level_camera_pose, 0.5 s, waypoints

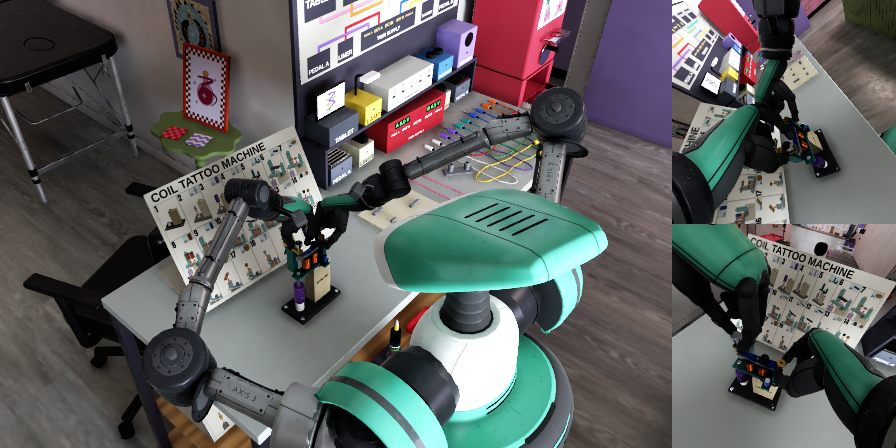R -29 890 992, -30 90 -31, -77 -4 64, 3, tips 15 35 124, 16 60 125, 6 45 63, -10 42 56, -22 42 51. L -79 841 934, 3 100 2, -58 4 -81, 4, tips 5 -34 124, 26 -61 125, 7 -44 69, -10 -42 62, -22 -41 56. Base. Camera 1950, 0 65 76, 100 0 0
R493722498470590469423496564003t500500500i500500500m500500500r500500500l500500500 L480710483503600502442504419004t500500500i500500500m500500500r500500500l500500500 B500500500

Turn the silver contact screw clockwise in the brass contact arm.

R493722498470590469423496564000t502518493i503480492 L480710483503600502442504419000t512494498i490507498
